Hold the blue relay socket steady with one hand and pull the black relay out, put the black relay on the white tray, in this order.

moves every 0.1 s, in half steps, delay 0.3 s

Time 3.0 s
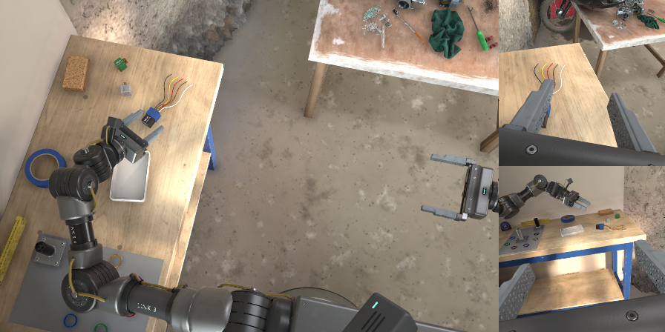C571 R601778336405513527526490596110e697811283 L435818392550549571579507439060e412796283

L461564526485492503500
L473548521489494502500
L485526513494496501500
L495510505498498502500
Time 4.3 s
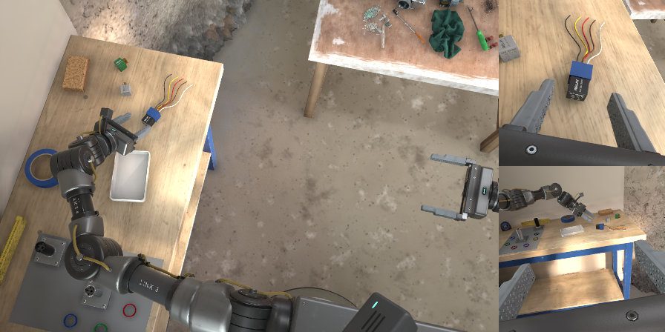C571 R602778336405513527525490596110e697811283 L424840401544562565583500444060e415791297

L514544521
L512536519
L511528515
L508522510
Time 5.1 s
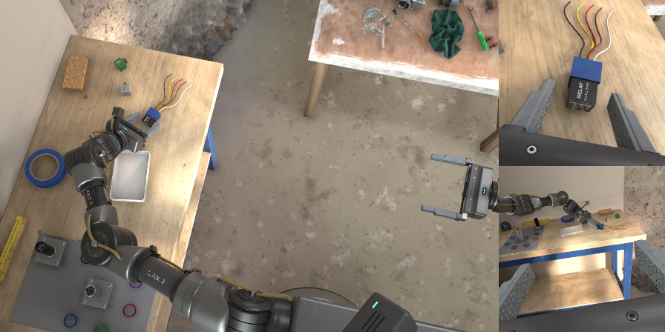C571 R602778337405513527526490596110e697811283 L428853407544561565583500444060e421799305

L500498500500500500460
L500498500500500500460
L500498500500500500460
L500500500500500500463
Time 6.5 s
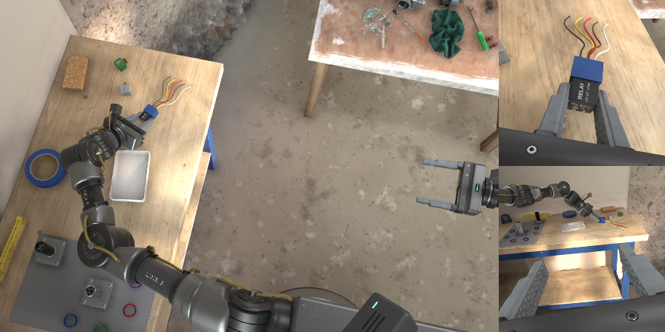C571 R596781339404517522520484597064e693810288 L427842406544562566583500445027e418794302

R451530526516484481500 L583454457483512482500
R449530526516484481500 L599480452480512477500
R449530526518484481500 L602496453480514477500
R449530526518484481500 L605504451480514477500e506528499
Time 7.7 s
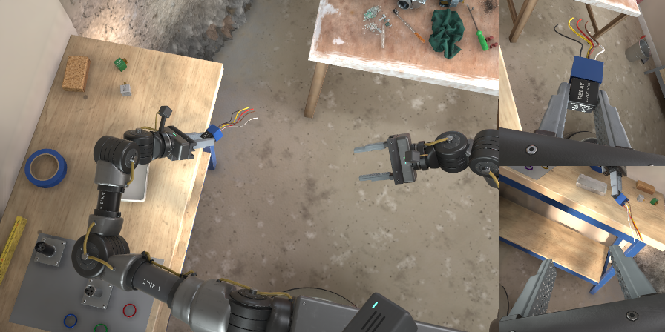C571 R565800355412548501474451583060e667792317 L480827380578555529559450437027e418798299

R441540526516484483500 L604500453480512477500e522536511
R440542522513488486500 L602498453480512477500
R442542514510492490500 L600498452480512477500
R451538508 L589498460482512480500
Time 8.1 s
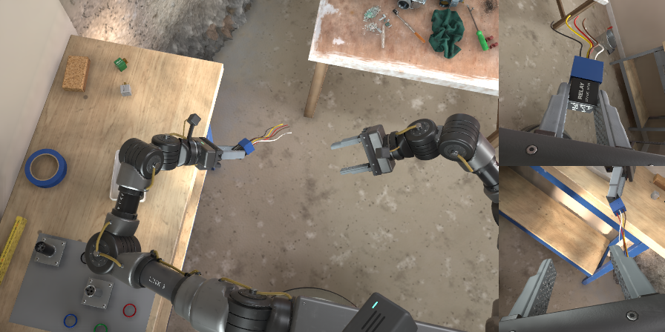C571 R554808361419559497459447574060e654784324 L501827370588546514545432442027e422806301

R461532502502500498500e472500506 L577498466485510482500
R470526498e483502502 L559496474488506487500
R478516497e487504501 L541498480492504492500
L521498488495504495500
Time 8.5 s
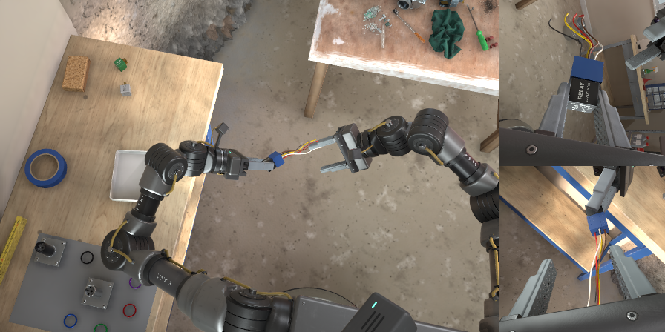C571 R543816363422563497453445570060e643783326 L520827362594534502530420448027e430816304

L507500495
hold
R500500500
hold
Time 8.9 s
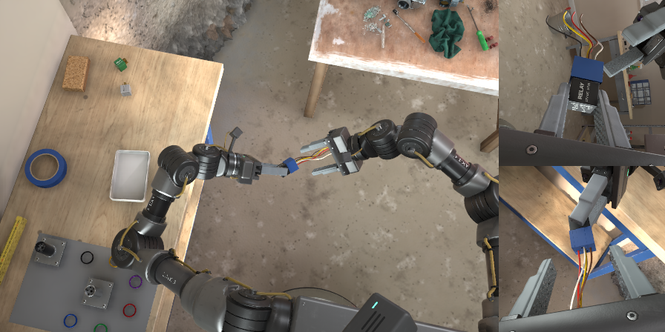C571 R540818363422563497453445570060e641784326 L526826359595530498525416451027e433819305

hold
hold
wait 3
R486510499
R471522500e476500505
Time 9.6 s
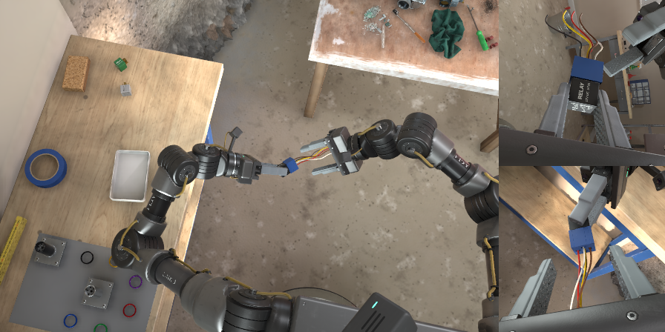C571 R540818363422563497454445570060e641784326 L526826359595530498525416451027e433819305

R459532499e471500504
R457532499e469500503
R464528498e471502504
R472520498500498500500e475496503
R485512501e487490501
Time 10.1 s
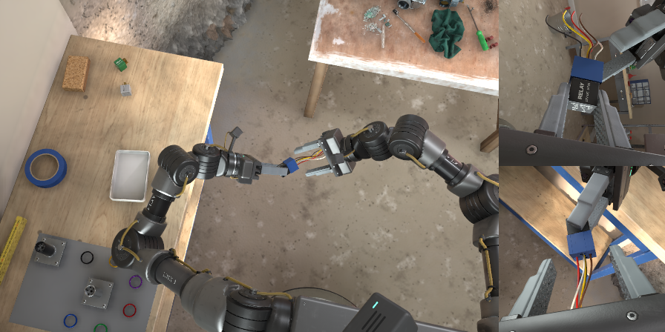C571 R534823363422563497453445570060e636784327 L525826359595530498525417451027e433819305

R496502501500500500500e496494501
R502498500
R502500498500500500460
R500500500500500500460
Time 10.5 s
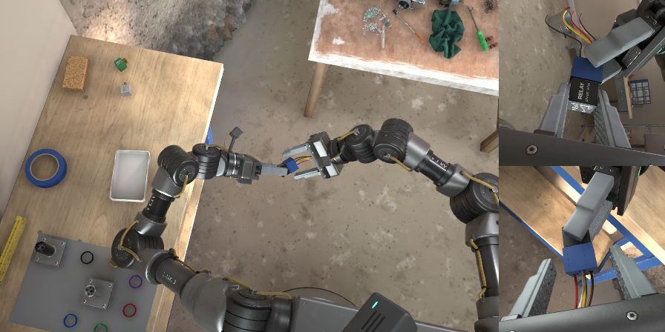C571 R529827363422563497453445569060e632783328 L525826359595530498525416451027e433819305

R500500500500500500460
R500500500500500500460
R500498500500500500470
hold
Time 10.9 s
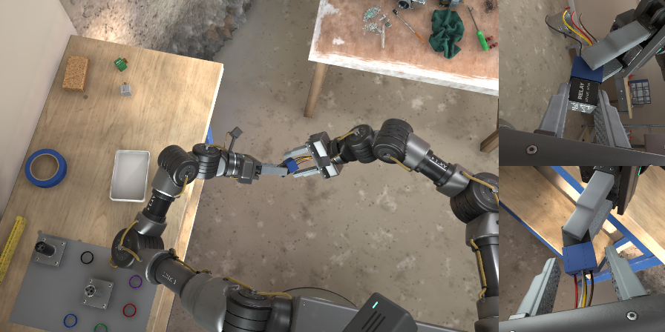C571 R529827363422563497453446569036e632783327 L526826359595530498525416451027e433819305

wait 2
R502500500 L493500494
R506500501 L486500489
R509500504 L479502485497496505500
R514500509 L475502482494494509500
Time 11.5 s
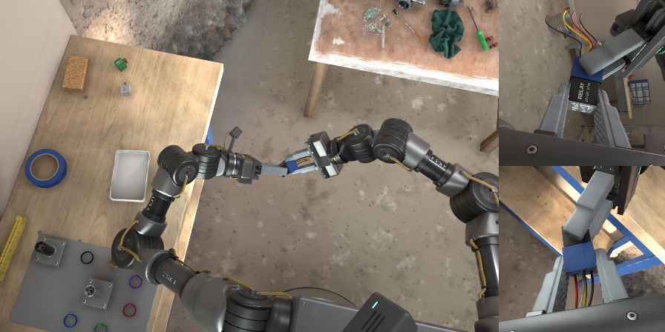C571 R529826363422563496453446569029e632783328 L525826359596530498525416451027e432819305

L475502484500502498500
R525498518 L474504486509512488500
L476504489500506498500
L478502489491496514500
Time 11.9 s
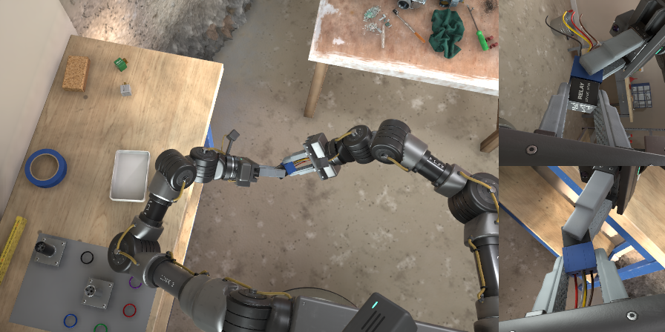C571 R527826361421561494452445569029e631784327 L524826358595531502528416453027e430819301

L478502487497502505500
R531498519e520488500 L478502487506512491500
Re518480502 L483500492504510493500
L494500499497498503500
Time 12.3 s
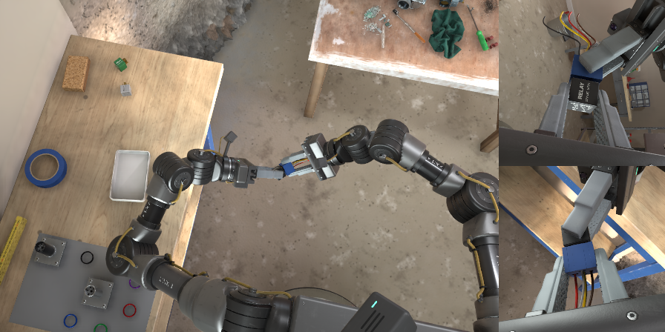C571 R527827362421561494452446569029e632783327 L522826357595531502528417452027e429818300

L498500500496496507500
hold
L502498498
hold
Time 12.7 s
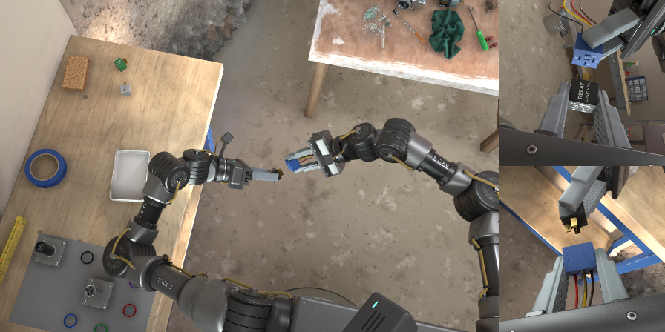C571 R530827364422563497453446570029e634781328 L519827356596529498524417451027e428817300

hold
hold
L484500490500498500500
L465502484502496502500
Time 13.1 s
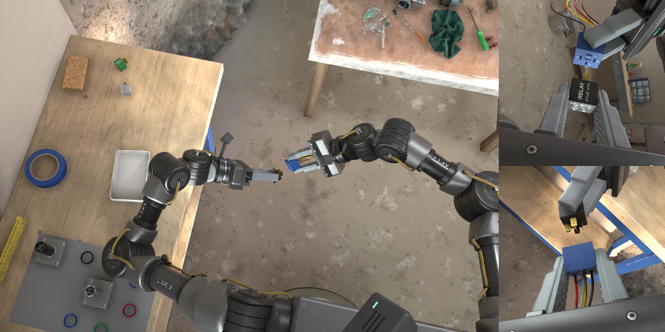C571 R530826364422563497453446569029e634781328 L520827356595530498525417451027e428817300

L436502486506492510500
L413504495511486517500e451452444
L403506503515480524500e452446440
L402506509517478526500e458450440
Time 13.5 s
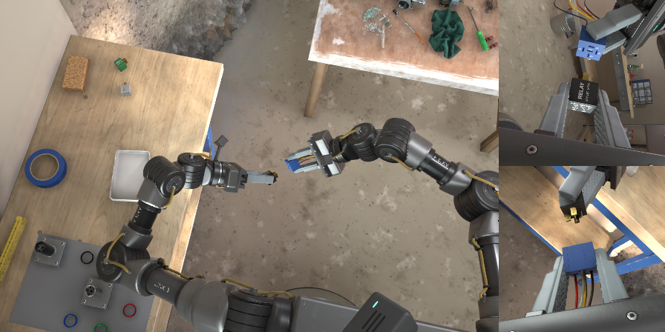C571 R530826364422563496453446569029e634781328 L512827353595532502529418450027e423813294

L397506512516478528500e468460442
L397506514516476528500
L397504514517476526500
L395504514517476526500
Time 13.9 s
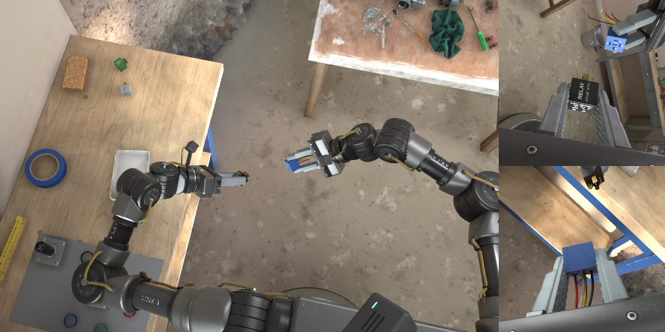C571 R530826364422563497453446569029e634781328 L492828355586547520550431447027e414803281

L393504513516476528500
L395506512516476528500e494496454
L393504511516476528500e492488451
L393504511516476528500
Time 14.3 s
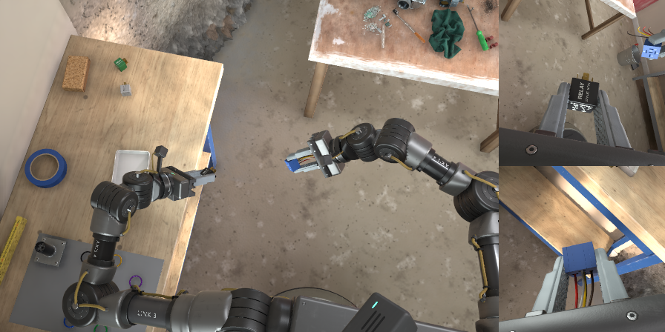C571 R530826364422563497453446569029e634781328 L470829358571558540570449450027e412803271

L393506511516476528500
R502500500 L391512513518476529500
L391522513516474528500
L393530511517474526500
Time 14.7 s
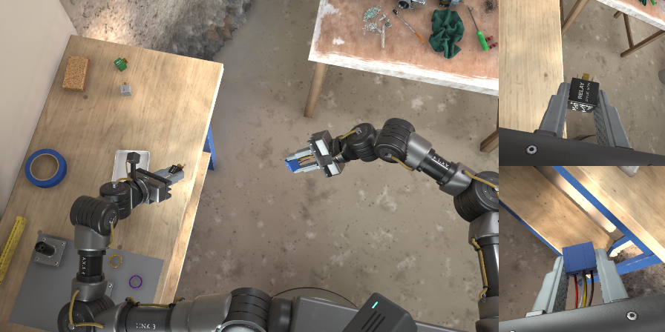C571 R530826364422563497453446569029e634781328 L448830360551564557586470458027e411802262

L402538507515478524500
L417540506514480521500
L436536504511484517500
L456526503508490512500
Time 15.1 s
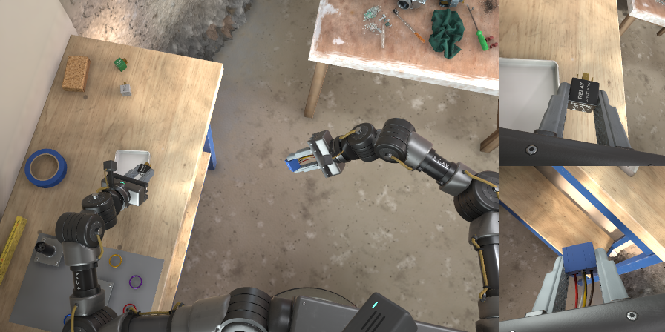C571 R530826364422563497453446569029e634781328 L427835362529564571595490470027e413807255

L477516501503494507500
hold
hold
hold
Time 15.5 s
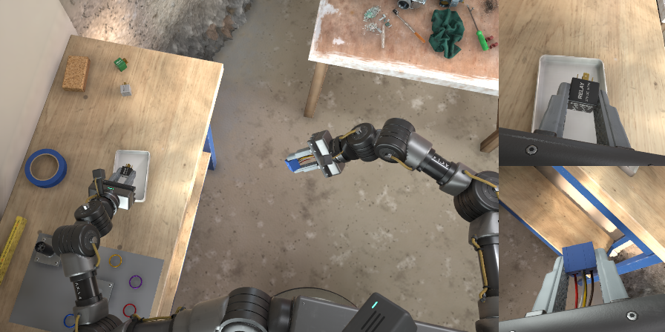C571 R530826364422563497453446569029e634781328 L417841363517562576597501477027e416811252

hold
L500514500502500498500
L500530500
L500540500
L500538500502498500500
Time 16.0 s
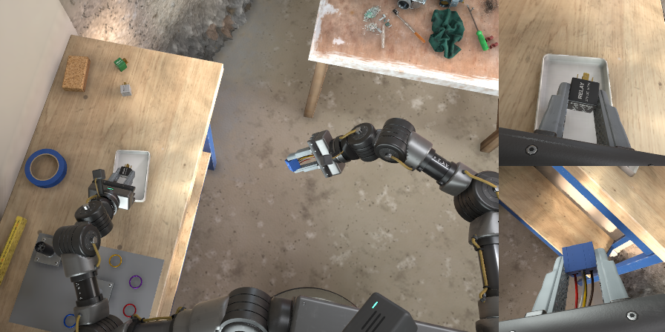C571 R530826364422563497453446569029e634781328 L417841363517562576598501478027e416812251

L500534498
L500524498
L500512500
L500504500
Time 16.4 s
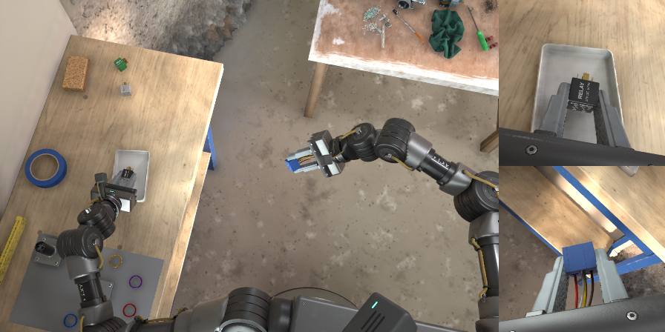C571 R530826364422563497453446569029e634781328 L417849363517561577598500479027e419816250

hold
hold
hold
L500498498500500500515
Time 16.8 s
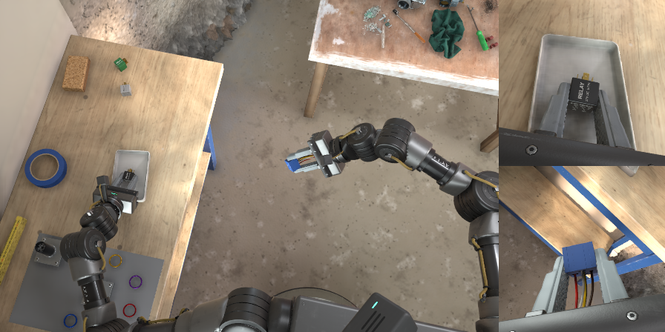C571 R530826364422563497453446569029e634781328 L417852363516561578598501479027e419817250

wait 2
L502500500
L500490498
L499472494
L499448487
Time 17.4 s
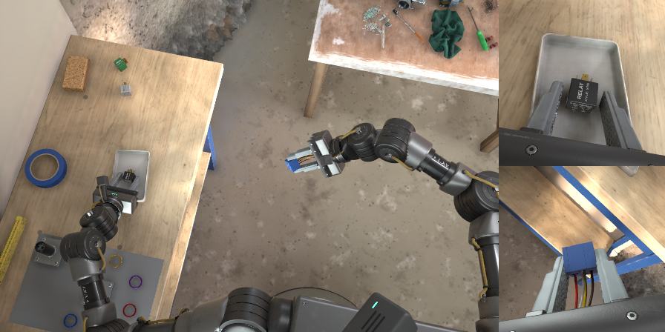C571 R530826364422563497453446569029e634781328 L417852363516561578598500479042e419817250

L499426484500502498500
L518418483497506493500
L550422488491512486500
L579438495486518479518
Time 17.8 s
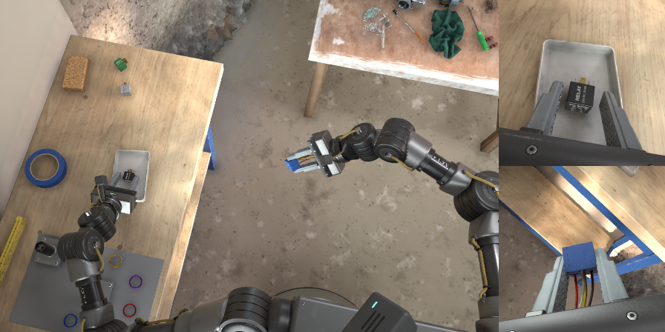C571 R530826364422563496453446569029e634781328 L416844361517561578598500479042e417813249

L594462502483522476500
L599478505483524474500
L601486508483524474500
L601488506482524471500
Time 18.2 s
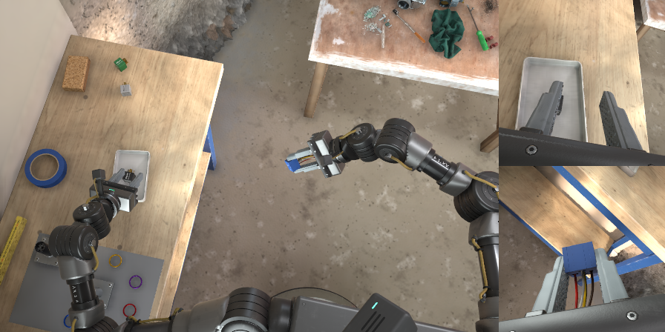C571 R530826364422563497453446569029e634781328 L428830359530563571595488470053e412804254

L601488506482524471500
L601486506483524474500
L601486506483524474500
L599486505484524472500
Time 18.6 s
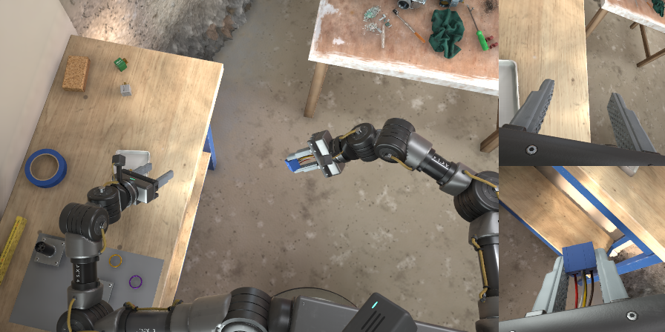C571 R530826364422563497453446569029e634781328 L448827361553563556584466458060e410799264

L600484503482524471500
L600484503482524471500
L599482505484524472500e497426561
L589484505485522474500e499392563
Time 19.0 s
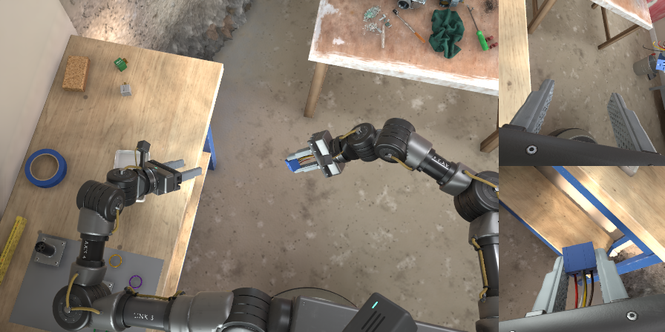C571 R530826364422563497453446569029e634781328 L469825362572557538568446451060e409792276

L573488504488518479500e507366569
L561490503490514481500e522368576
L565490502490514481500e538400588
L583492504486518479500e553440606
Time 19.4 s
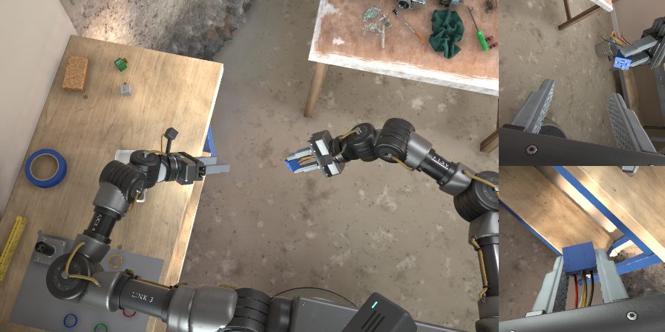C571 R530826364422563497453446569029e634781328 L488821363587546519549430449060e409771289

L598496503486518479500e557476605
L596506500491512484500
L582510501496506491500
L562510499e536500551
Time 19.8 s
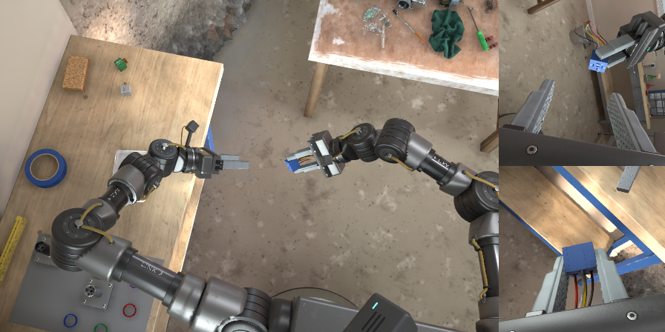C571 R530826364422563497453446569029e634781328 L503819363593536504533420450060e419756309

R498498498 L541510499e530494539
L518506500e518496522
L506502501e507498508
hold
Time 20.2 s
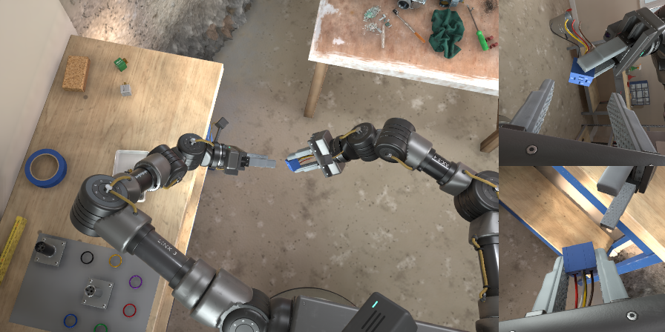C571 R530826364422563497453446569029e634781328 L518821363595530499526416452060e427756320

hold
L516504499
L533510499
L543514499e533496536
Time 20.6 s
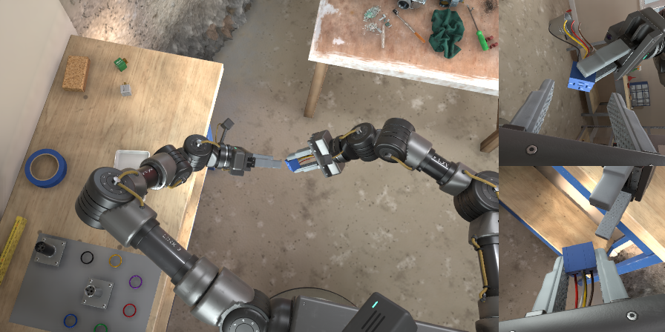C571 R530826364422563497453446569029e634781328 L520822364595530499526416452060e428756321

L545516500e551486550
L541512501e560480554
L531510499e557482547
L516504499e535486526
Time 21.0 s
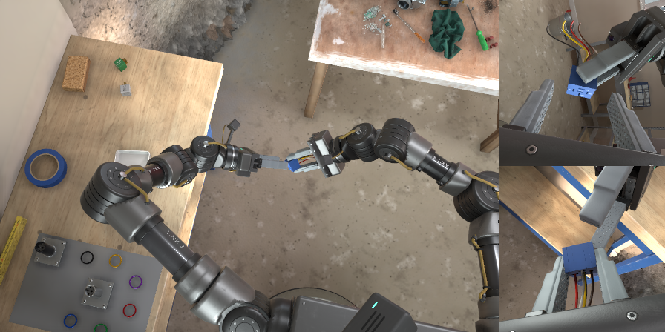C571 R530826364422563497453446569029e634781328 L526824364595530499526416452060e434755328

hold
hold
L498500500500502500460
L500500500500502500460
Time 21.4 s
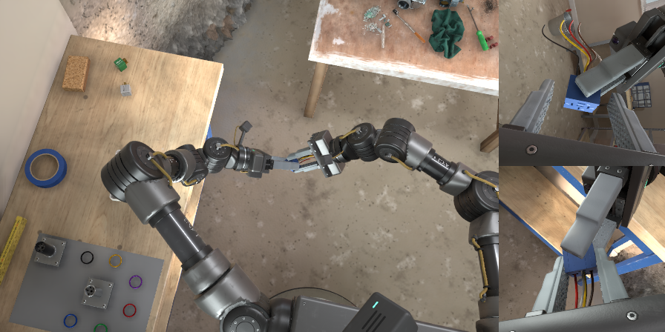C571 R530826364422563497453446569029e634781328 L532826364595530499526416452060e442752335

L500500500500500500460
L500500498
hold
hold
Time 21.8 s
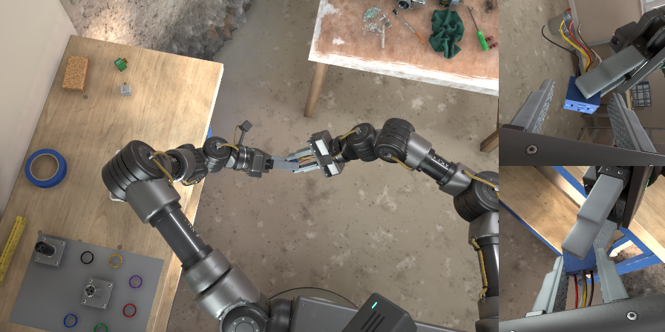C571 R530826364422563497453446569029e634781328 L532826364595530499526416452060e442752335

hold
L502500500500500500460
L500500500500500500460
hold
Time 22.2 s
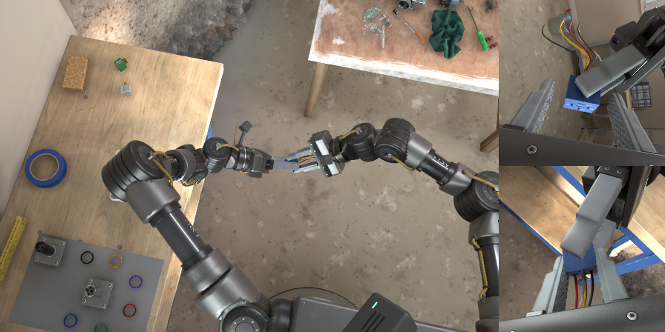C571 R530826364422563497453446569029e634781328 L532826363595530499526416452047e442752334

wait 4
R500500498500500500531
hold
hold
hold
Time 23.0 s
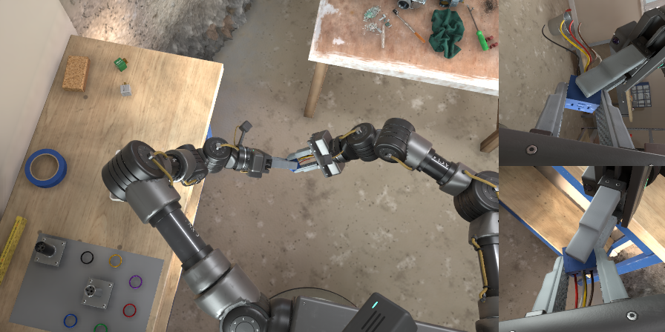C571 R530826364422563497453446569029e634781328 L532826363595530499526416452031e442752334

hold
hold
R508494502
R520482500
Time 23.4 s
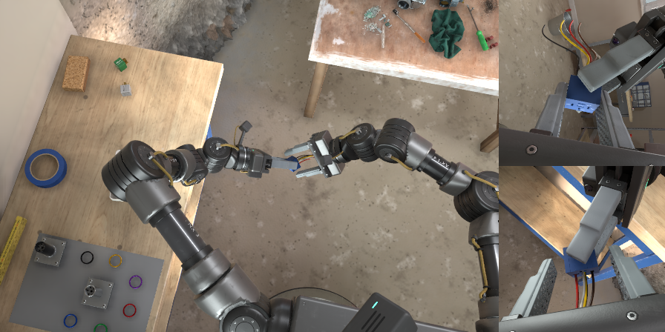C571 R530826364422563497453446570060e634781328 L532826364595530499526416452031e442752334

R538468502 L493500494
R555456502 L477500483
R563450501 L452500483503498503500
R561448501 L426502494507494508500
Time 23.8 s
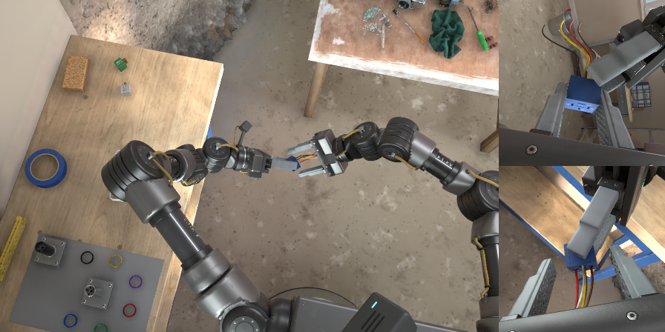C571 R534823364422563497453446569060e638779328 L531826363595530499526416452031e442752334

R551458501 L409504515511490515500
R539468500 L401504540514486519500e469466456
R526480502 L397504557518482522500e479466465
L397502568519480525500e483468468
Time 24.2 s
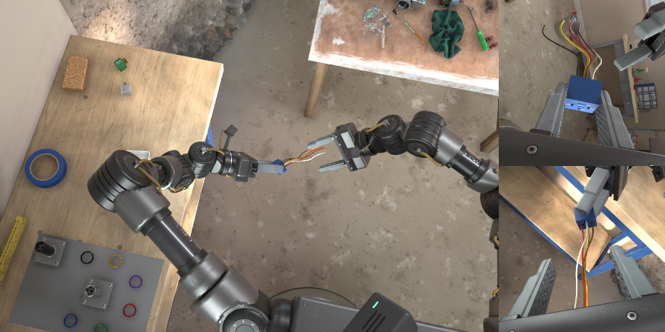C571 R546813365422563497453445569060e648773326 L517827362593535505533420449031e434749326

L399502570519480527500e488472473
L399502570519480527500e492476480
L397502570519480527500e495480485
L396500572519480527500e498484489
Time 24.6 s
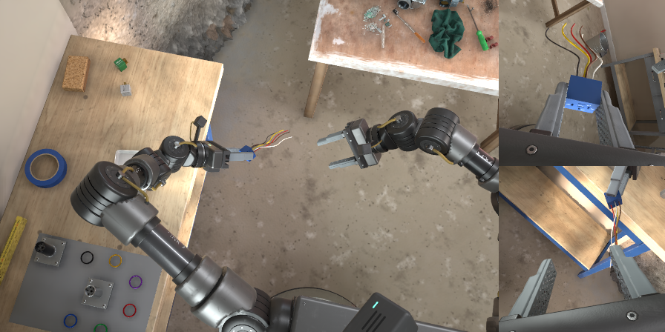C571 R550811365422563497453446570060e651771326 L496827375585548522552434445031e430742319

L396500572519478527500
L396500572521478527500
L394500571521480527500
L395502567519480527500
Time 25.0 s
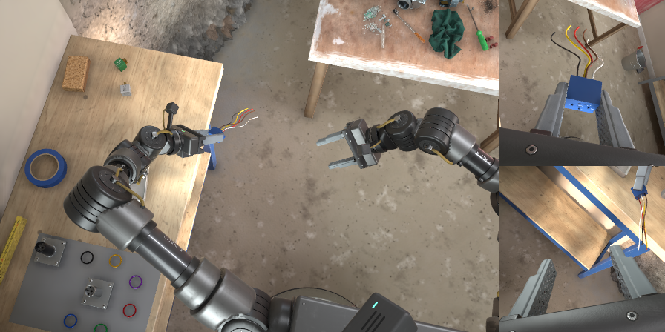C571 R550811365422563497453446569060e651771326 L475828389571559540570452447031e429739316

L396512563521478527500
L399528558521478527500e501524513
L415546543519480525500e502536519
L433560524518482522500
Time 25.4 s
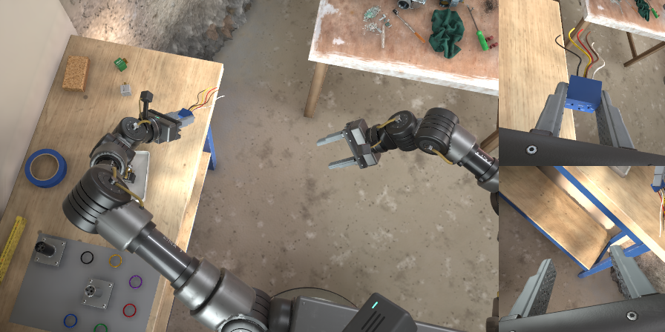C571 R550811365422563497453446569060e651771326 L453828403552563557584474452031e428741316

L452560512515484518500
L469548503512488513500
L477540501508492510500
L484534501504494509500
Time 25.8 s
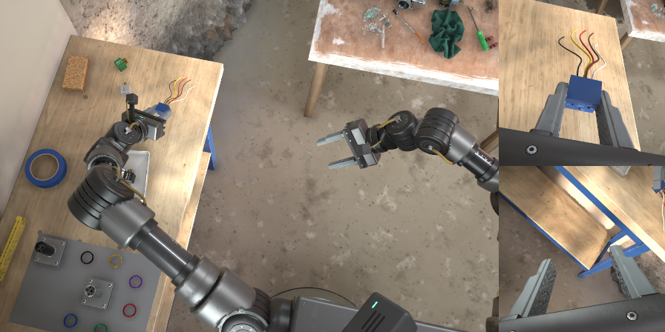C571 R550811365422563497453446570060e651771326 L439839409535563570592492462031e428749319

L487524501503496507500
hold
hold
hold
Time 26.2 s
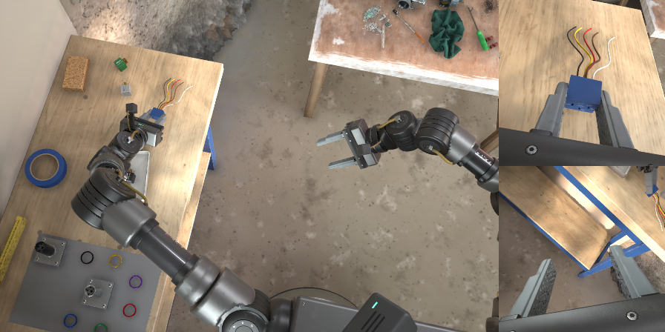C571 R550811365422563497453446569060e651771326 L435847409527562574594500466031e428754321

hold
L499514494
L498528489
L497532487
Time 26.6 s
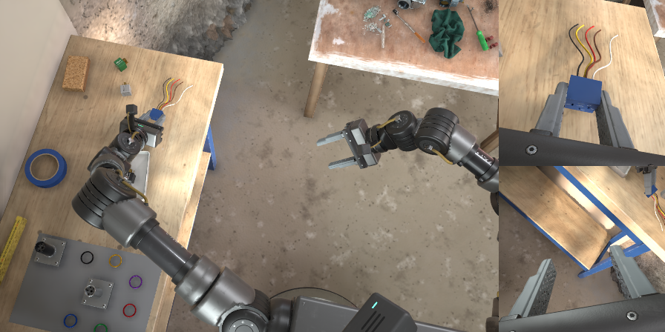C571 R550811365422563497453446569060e651771326 L434847409527562574594500466031e428754321

L496524489
L497514493
hold
hold
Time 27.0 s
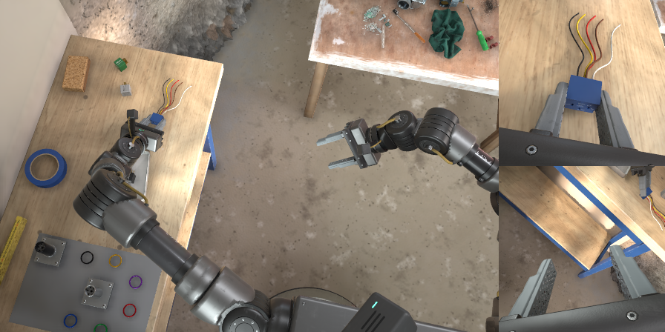C571 R550811365422563497453446570060e651771326 L434853407527562574594500466031e427758321

R500500500
hold
L500502498498498500519
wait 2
L500502500
